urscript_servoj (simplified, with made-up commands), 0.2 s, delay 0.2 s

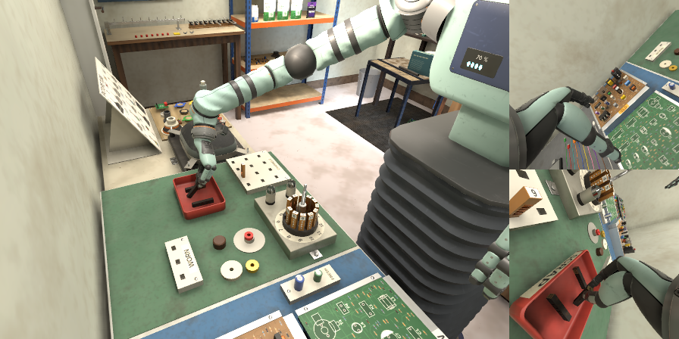R joints 42 44 -37 48 123 -67 -98, 569 -328 53, 42 0 -91, 0 100 0, 0, tips 13 30 104, 14 47 105, 6 37 58. L joints 54 83 -43 139 88 -95 100, 397 244 317, 0 0 -100, -100 0 0, 81, tips 13 10 103, 18 -89 104, 3 -90 105. Torso joints 328. Base. Camera 715 301 562, -36 -72 -59, -90 43 2
right: servoj([0.7248, 0.7646, -0.6466, 0.8345, 2.1549, -1.1669, -1.7057])
right: rq_move(255)
right: set_thumb([0.013, 0.030, 0.104])
right: set_index([0.014, 0.047, 0.105])
right: set_middle([0.006, 0.037, 0.058])
left: servoj([0.9457, 1.4513, -0.7587, 2.4342, 1.5385, -1.6534, 1.7509])
left: rq_move(0)
left: set_thumb([0.013, 0.010, 0.103])
left: set_index([0.018, -0.089, 0.104])
left: set_middle([0.003, -0.090, 0.105])
set_torso([0.328])
set_base([0.000, 0.000, 0.0000])

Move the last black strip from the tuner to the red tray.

right: servoj([0.6690, 0.7613, -0.6752, 0.8474, 2.1725, -1.1036, -1.7741])
right: rq_move(253)
right: set_thumb([0.013, 0.036, 0.103])
right: set_index([0.014, 0.042, 0.104])
left: servoj([0.9415, 1.4482, -0.7608, 2.4312, 1.5325, -1.6513, 1.7488])
set_torso([0.329])
set_base([0.000, 0.000, 0.0003])
